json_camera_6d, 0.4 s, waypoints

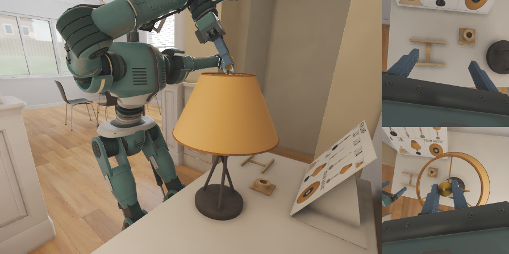R 105 -186 549, 49 86 14, -29 32 -90, 25. L 264 -24 892, 37 92 -13, -74 20 -64, 100. Base. Camera 473, 2 -95 -31
{"right": {"position": [0.105, -0.186, 0.549], "rotation": [0.823, -0.395, -0.407, -0.295, 0.316, -0.902], "gripper": 0.025}, "left": {"position": [0.264, -0.024, 0.892], "rotation": [0.564, -0.335, -0.755, -0.739, 0.203, -0.642], "gripper": 0.100}, "base": [0.000, 0.000, 0.000]}

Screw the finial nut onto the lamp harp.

{"right": {"position": [0.105, -0.176, 0.552], "rotation": [0.826, -0.401, -0.397, -0.286, 0.308, -0.907], "gripper": 0.020}, "left": {"position": [0.264, -0.023, 0.892], "rotation": [0.560, -0.343, -0.754, -0.738, 0.208, -0.642], "gripper": 0.100}, "base": [-0.001, 0.000, 0.000]}
